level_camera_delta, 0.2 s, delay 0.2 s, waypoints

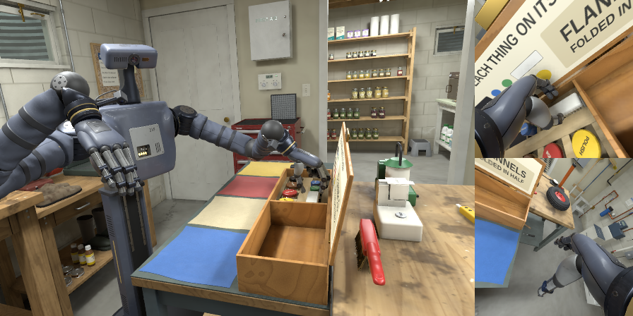R -261 185 589, 0 100 0, 78 0 -62, 96, tips 15 -12 123, 21 106 124, 4 106 125, -13 107 122, -28 104 102. L 215 341 885, 10 99 -3, -94 11 31, 41, tips 15 -19 124, 24 -75 126, 6 -75 126, -10 -41 64, -22 -39 57. Base. Camera 432, -2 25 97, 100 7 0

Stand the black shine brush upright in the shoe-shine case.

R500500500 L500496504500500501509t500505500i500495500m500495500r500500501l501500502 B500500500
